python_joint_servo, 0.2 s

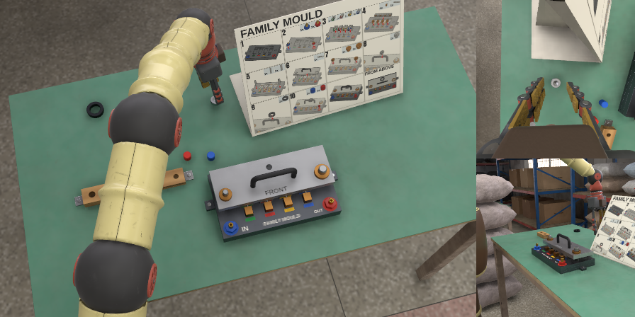R joints 42 52 21 55 -9 49 63, 589 -547 78, -3 -13 -99, -99 17 1, 48. Torso joints 284. Base. Camera -99 -149 1433, 33 -23 -91, -56 -83 1
arm.servo_j([0.735, 0.910, 0.360, 0.956, -0.152, 0.849, 1.102])
arm.gripper.move(0.048)
torso.move(0.284)
base.move(0.000, 0.000, 0.000)

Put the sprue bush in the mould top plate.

arm.servo_j([0.735, 0.904, 0.370, 0.965, -0.157, 0.824, 1.106])
